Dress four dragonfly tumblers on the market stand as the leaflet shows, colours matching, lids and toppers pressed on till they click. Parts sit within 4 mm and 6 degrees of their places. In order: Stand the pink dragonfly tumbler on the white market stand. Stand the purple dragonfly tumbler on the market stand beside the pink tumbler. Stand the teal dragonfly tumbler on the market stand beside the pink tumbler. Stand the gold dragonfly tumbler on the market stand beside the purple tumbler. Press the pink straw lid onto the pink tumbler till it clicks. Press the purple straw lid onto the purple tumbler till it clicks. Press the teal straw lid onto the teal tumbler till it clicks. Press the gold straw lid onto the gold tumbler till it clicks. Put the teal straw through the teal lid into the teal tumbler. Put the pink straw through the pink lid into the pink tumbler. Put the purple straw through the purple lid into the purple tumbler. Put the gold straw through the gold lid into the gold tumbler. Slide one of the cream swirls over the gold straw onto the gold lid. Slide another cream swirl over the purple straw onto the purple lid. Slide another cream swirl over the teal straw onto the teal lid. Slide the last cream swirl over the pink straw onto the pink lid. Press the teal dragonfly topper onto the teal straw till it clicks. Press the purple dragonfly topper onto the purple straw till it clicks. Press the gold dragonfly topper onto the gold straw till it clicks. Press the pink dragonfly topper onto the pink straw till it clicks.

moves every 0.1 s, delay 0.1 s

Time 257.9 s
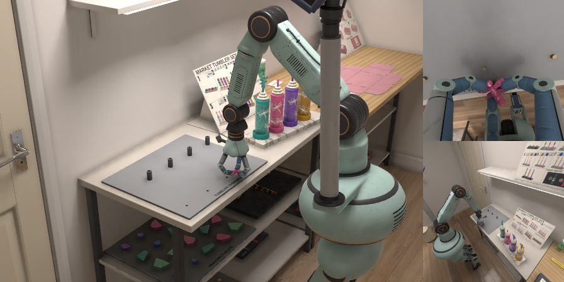C526 R524754706501600499597500522026t500480631i520510631m482509631e547610689

R513463526499517508500
R518458536499522511500m518493489
R521458542498525513500
R522460545499526514500
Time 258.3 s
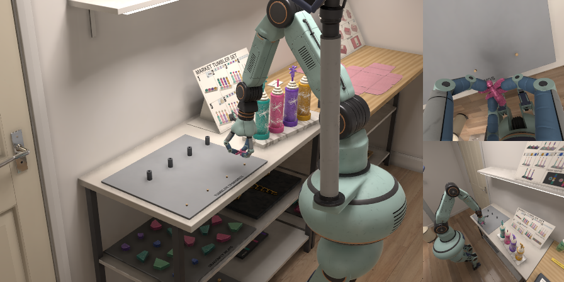C526 R529740716490599499599510501026t500480631i520510631m482509631e562599689

R524461547499525516500
R525463547500523517500
R525464547502520519500
R525465546505517520500
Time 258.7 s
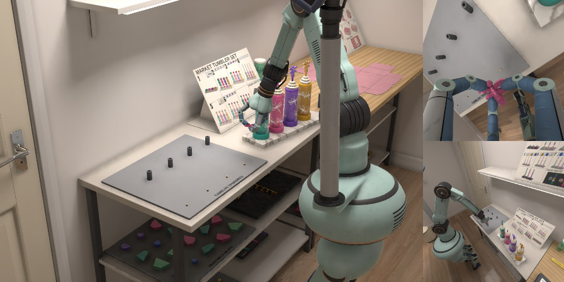C526 R540721739464593506585536462026t500480631i520510631m482509631e580591689

R526465548507514520500
R525466548510510520500
R525467548514508521500
R526467549519506521500t500511494i482492490m519493489
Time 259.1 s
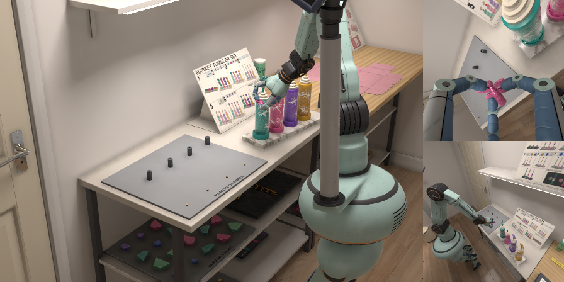C526 R550705760440576525562564454026t500480631i520510631m482509631e591589690

R526468549523504519500
R525471548527502516500
R523473547530502514500t500511494i481491489m519492488
R520478545532502511500
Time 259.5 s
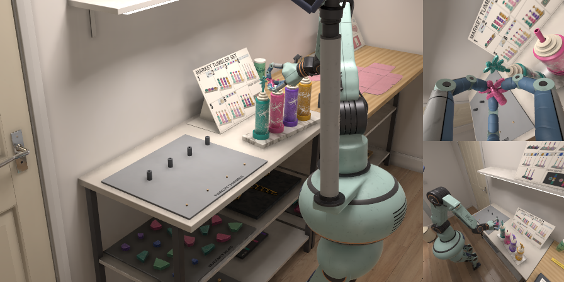C526 R561690782426544550539589479025t500481631i520511632m483510632e600592697

R518482543534503508500
R515489539533505505500
R512496535531506503500
R507505525523505502500
